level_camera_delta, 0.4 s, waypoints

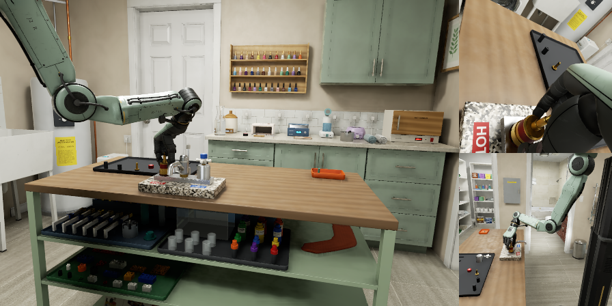R -234 229 1079, 0 100 1, -69 0 73, 25, tips 19 25 149, 20 87 150, 8 52 90, -13 48 79. Base. Camera 1143, 0 17 99, 100 -2 0

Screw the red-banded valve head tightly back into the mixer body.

R499500500500462500500t500499500i500501499m500500501r500500500 B500500500
